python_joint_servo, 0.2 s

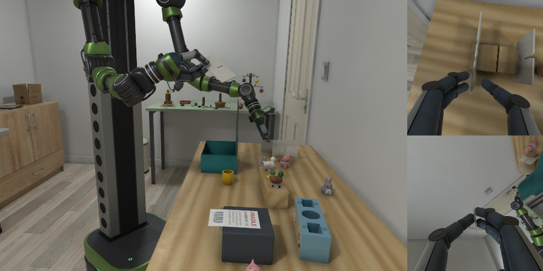R joints 15 18 70 129 -66 118, 662 -151 419, 29 95 7, -57 24 -78, 0, tips 0 -8 145, 12 7 146, -12 7 146. L joints 18 7 74 30 -49 92, 587 374 81, 25 35 -90, 68 -72 -9, 20, tips 0 19 145, 12 -18 146, -12 -18 146. Torso joints 803. Base. Camera 1280 -813 423, -66 71 -24, 73 68 1
right.servo_j([0.261, 0.306, 1.230, 2.249, -1.154, 2.055])
right.gripper.move(0.000)
right.move_thumb(0.000, -0.008, 0.145)
right.move_index(0.012, 0.007, 0.146)
right.move_middle(-0.012, 0.007, 0.146)
left.servo_j([0.306, 0.130, 1.292, 0.523, -0.862, 1.613])
left.gripper.move(0.020)
left.move_thumb(0.000, 0.019, 0.145)
left.move_index(0.012, -0.018, 0.146)
left.move_middle(-0.012, -0.018, 0.146)
torso.move(0.803)
base.move(0.000, 0.000, 0.000)

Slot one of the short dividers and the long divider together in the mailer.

right.servo_j([0.261, 0.305, 1.232, 2.249, -1.154, 2.056])
right.move_thumb(0.000, 0.003, 0.140)
right.move_index(0.012, -0.003, 0.142)
right.move_middle(-0.012, -0.003, 0.142)
left.servo_j([0.320, 0.169, 1.181, 0.565, -0.808, 1.546])
left.gripper.move(0.012)
left.move_thumb(0.000, 0.015, 0.145)
left.move_index(0.012, -0.013, 0.146)
left.move_middle(-0.012, -0.015, 0.146)
